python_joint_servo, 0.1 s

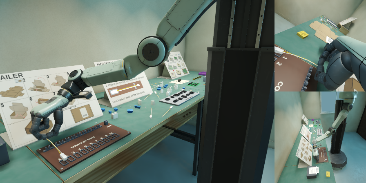R joints 68 32 45 55 -67 -84, 471 -497 825, 27 7 -96, 96 -4 27, 0, tips 23 49 128, 27 63 130, 8 54 75, -14 51 67. Torso joints 737. Base. Camera 701 134 1157, -74 -62 -26, -64 77 -2
arm.servo_j([1.192, 0.554, 0.781, 0.962, -1.162, -1.467])
arm.gripper.move(0.000)
arm.move_thumb(0.023, 0.049, 0.128)
arm.move_index(0.027, 0.063, 0.130)
arm.move_middle(0.008, 0.054, 0.075)
arm.move_ring(-0.014, 0.051, 0.067)
torso.move(0.737)
base.move(0.000, 0.000, 0.000)

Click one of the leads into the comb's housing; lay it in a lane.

arm.servo_j([1.189, 0.576, 0.714, 0.980, -1.141, -1.516])
arm.move_thumb(0.023, 0.060, 0.122)
arm.move_index(0.027, 0.053, 0.124)
arm.move_middle(0.008, 0.053, 0.076)
arm.move_ring(-0.014, 0.050, 0.068)
